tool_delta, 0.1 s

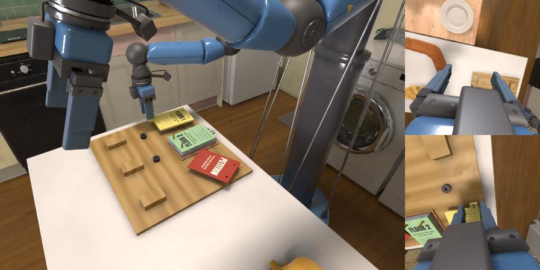R -208 543 827, 0 100 0, -51 0 86, 37. L -179 195 287, -34 92 -18, -56 -5 83, 94. Base. Camera 612, 0 62 79, 100 1 0

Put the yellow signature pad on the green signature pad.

R500501506500500504500 L500499500 B500500500
